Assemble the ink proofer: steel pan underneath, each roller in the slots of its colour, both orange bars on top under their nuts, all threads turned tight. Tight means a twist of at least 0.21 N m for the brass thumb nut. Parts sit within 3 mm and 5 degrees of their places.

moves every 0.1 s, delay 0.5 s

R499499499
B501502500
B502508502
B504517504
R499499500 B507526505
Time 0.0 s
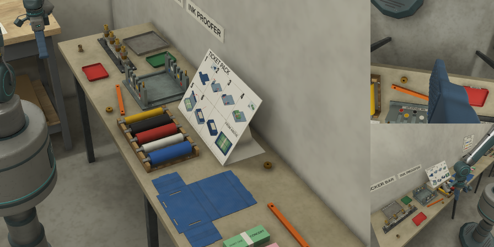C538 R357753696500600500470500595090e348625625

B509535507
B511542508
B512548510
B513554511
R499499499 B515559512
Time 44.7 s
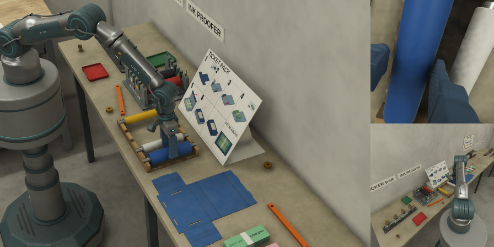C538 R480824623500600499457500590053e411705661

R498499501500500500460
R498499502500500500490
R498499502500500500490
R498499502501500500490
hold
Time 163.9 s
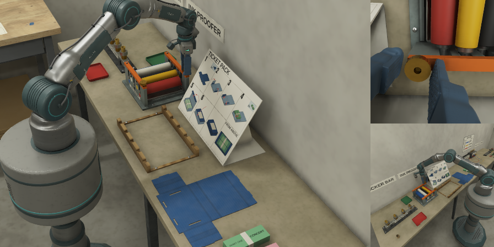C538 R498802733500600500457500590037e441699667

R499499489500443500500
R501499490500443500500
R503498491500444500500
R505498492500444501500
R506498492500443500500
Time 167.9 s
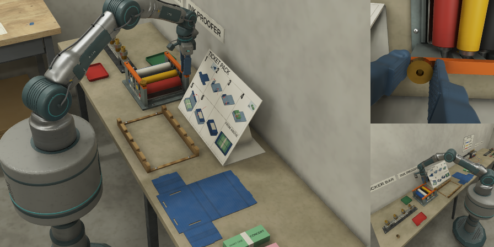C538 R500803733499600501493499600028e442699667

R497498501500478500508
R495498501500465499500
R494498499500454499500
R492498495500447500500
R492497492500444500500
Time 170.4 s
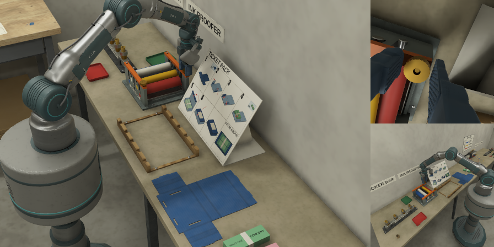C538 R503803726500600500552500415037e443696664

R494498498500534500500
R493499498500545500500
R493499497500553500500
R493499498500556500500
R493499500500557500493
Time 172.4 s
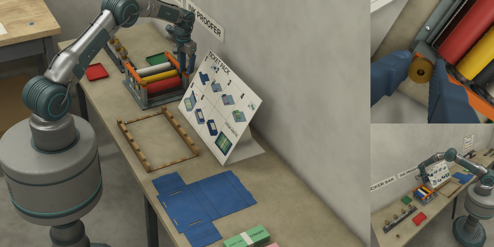C538 R498803732499600500444500583027e441698667

hold
R499499501500491499510
R497498502500479499500
R494498500500465500500
R492498497500454500500
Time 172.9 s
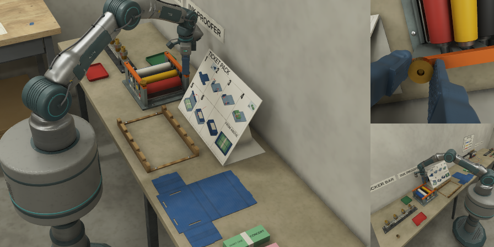C538 R500803733500600500504500600027e442700667

R492498494500448500500
R493498493500445500500
R495498491500443501500
R496499490500443501500
R498498490500444500500
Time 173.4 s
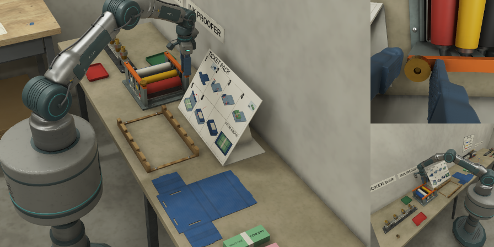C538 R499803733500600500466500594037e441698667

R499498490500443500500
R501498490500443500500
R503499490500443501500
R505498491500443501500
R506499493500443500500
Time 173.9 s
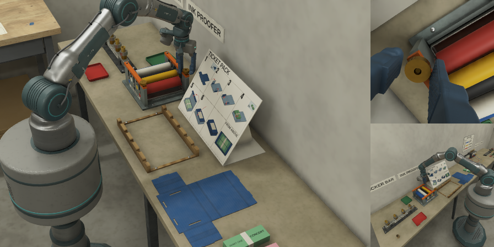C538 R496803729500600500400500508037e439694665

R507499495500444499500
R507498496500444500500
R508498497499443500500
R508498499500445500500
R505499502500455500500
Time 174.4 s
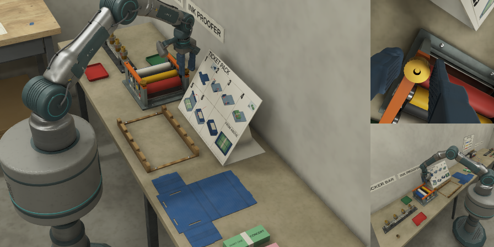C538 R498803726500600501436500423037e441693663

R503499502500466500500
R501499501500481499500
hold
hold
R498498499500510500483
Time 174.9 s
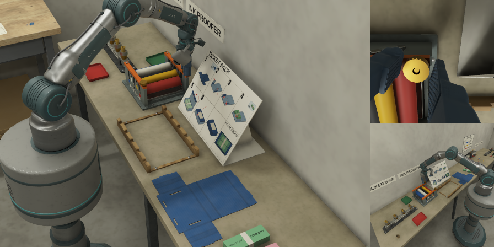C538 R502802725500600500533500406037e443695663

R496498499500521500500
R494498498501534500500
R493498497501545500500
R493498498500552500500
R492498499500556500500
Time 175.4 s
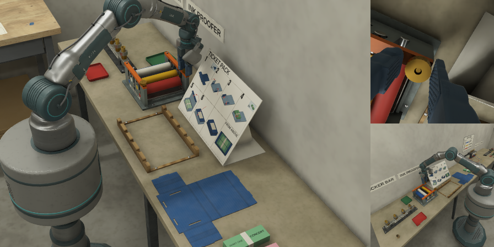C538 R502803726500600500553500415037e443696664

R493498500501557500500
R493498502501557501500
R494498503501557500500
R495498504501557500500
R497498505501557500500
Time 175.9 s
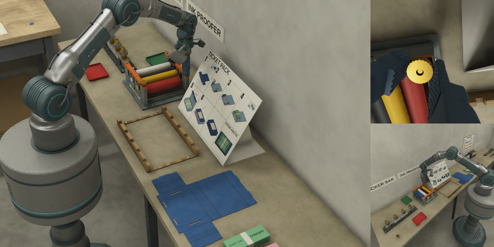C538 R500803726501600500479500402029e441694664

R498498505501557500500
R500498505501556500500
R501498505501556499500
R503498504501557499500
R504498504500557499500
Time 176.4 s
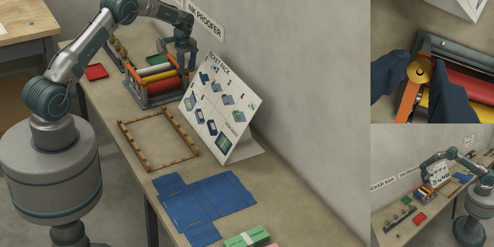C538 R497803728500600499404500471029e440694665

R505498502500557499500
R506498501500555499500
R505498500500546499500
R504498499500534499500
R502498498500518499500
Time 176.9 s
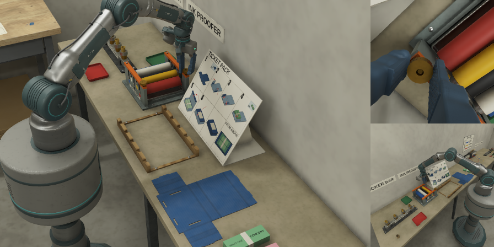C538 R497803732499600500428500569029e441698667

R500498498500506499500
hold
hold
R498498500500490500510
R497498501500479500508
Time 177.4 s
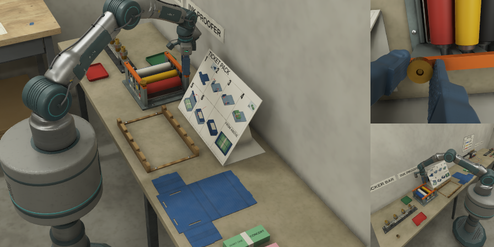C538 R500803733499600500502500600029e442700667

R495498500500466500500
R493498498500454500500
R492498495500447500500
R493498493500445500500
R494498491500444500500
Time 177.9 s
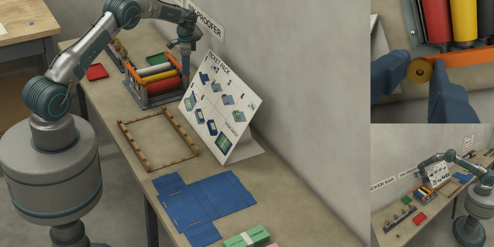C538 R500803733500600500494500600029e442699667

R496499490500443500500
R498498490500443500500
R499498490500443500500
R501498490500443501500
R503499490499443501500
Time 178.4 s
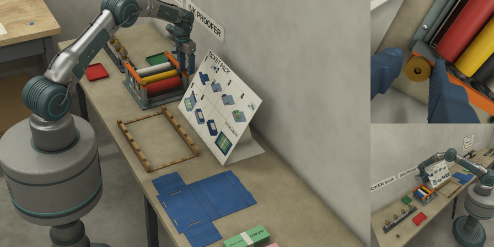C538 R496803732500600500418500558037e440696666

R505499491500443500500
R506498493500443500500
R507497494500444500500
R508499496500444500500
R508499498500443500500
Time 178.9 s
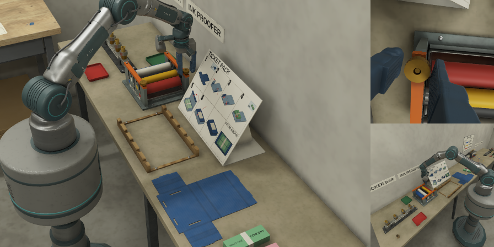C538 R496803727500600500410500456037e440693664

R507499500500445500500
R505499501500455500500
R503498502500466499500
R501498501500481499500
R500498500
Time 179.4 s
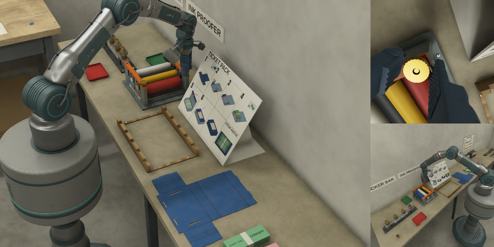C538 R500803725500600500494500400037e442694663

hold
hold
R498499498500510500484
R496499498500521500500
R494498498501534500500
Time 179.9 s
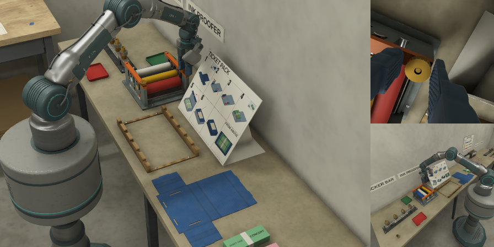C538 R502803726500600500555500416037e443696664

R494498496500545500500
R493498497500553500500
R492498498500556500493
R493498500500557500504
R493498501500557500500
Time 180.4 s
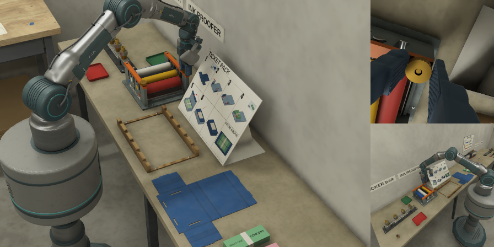C538 R501803726500600500528500404027e442695664

R494498502501557500500
R495498503501557500500
R496498504501557500500
R498498505500557500500
R499498505500556500500
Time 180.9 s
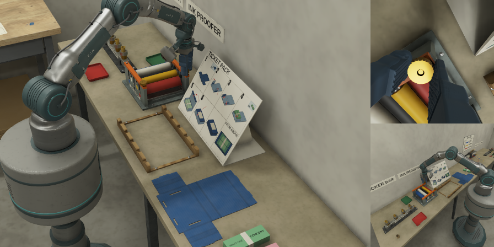C538 R498803726500600500440500420027e441694664

R501498505501556499500
R502498504501557499500
R503498504500557499500
R505498503500557499500
R505498502500555499500
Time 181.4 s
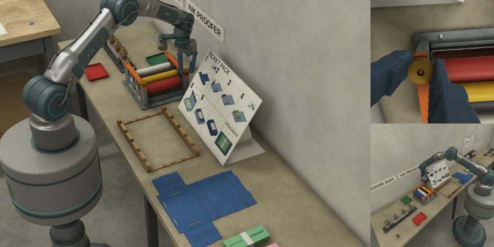C538 R497803730500600499401500513027e440696666

R505498500500546499500
R504498499500534499500
R502498499500518499500
R500498499500506499500
hold
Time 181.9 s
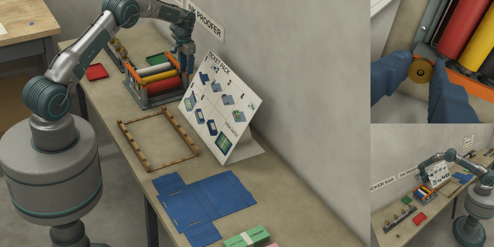C538 R499803732499600500463500593027e441699667

hold
hold
hold
R499497499
hold
